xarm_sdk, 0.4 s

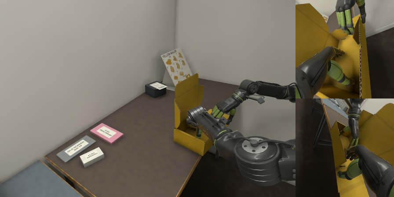R 425 -191 844, 12 11 -99, 72 67 16, 56, tips 15 11 125, 21 83 125, 4 82 125, -12 82 121, -28 85 109. L 525 -69 815, 1 -3 -100, -21 98 -3, 96, tips 16 10 123, 21 -105 125, 4 -106 125, -12 -107 121, -28 -104 102. Base. Camera 422 644 1396, 41 -79 -46, -90 -44 -4
right.set_servo_cartesian([425.0, -190.7, 844.0, 170.6, -0.2, 132.7])
right.set_gripper_position(492)
right.move_thumb(14.6, 11.5, 124.6)
right.move_index(21.2, 82.6, 125.4)
right.move_middle(3.8, 81.6, 125.4)
right.move_ring(-12.4, 82.1, 121.3)
right.move_little(-27.5, 84.5, 109.3)
left.set_servo_cartesian([525.2, -69.1, 815.3, -178.5, 0.0, -167.7])
left.set_gripper_position(850)
left.move_thumb(15.9, 10.0, 122.7)
left.move_index(20.8, -104.7, 124.6)
left.move_middle(4.4, -106.2, 125.2)
left.move_ring(-12.2, -106.8, 121.2)
left.move_little(-27.8, -103.9, 102.5)
base.move(0.0, 0.0, 0.0)

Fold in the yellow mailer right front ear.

right.set_servo_cartesian([422.3, -187.8, 843.6, 170.2, -0.6, 139.7])
right.set_gripper_position(491)
right.move_thumb(14.7, 11.5, 124.6)
right.move_index(20.7, 82.9, 125.4)
right.move_middle(3.8, 81.4, 125.4)
right.move_ring(-12.4, 82.7, 122.1)
right.move_little(-27.5, 84.8, 109.2)
left.set_servo_cartesian([522.5, -64.7, 804.0, -180.6, -0.5, -167.8])
left.set_gripper_position(753)
left.move_thumb(15.5, 7.6, 123.5)
left.move_index(20.8, -106.1, 124.4)
left.move_middle(4.9, -97.6, 127.1)
left.move_ring(-12.2, -107.0, 121.2)
left.move_little(-27.8, -103.3, 102.9)
base.move(0.0, -0.1, 0.0)
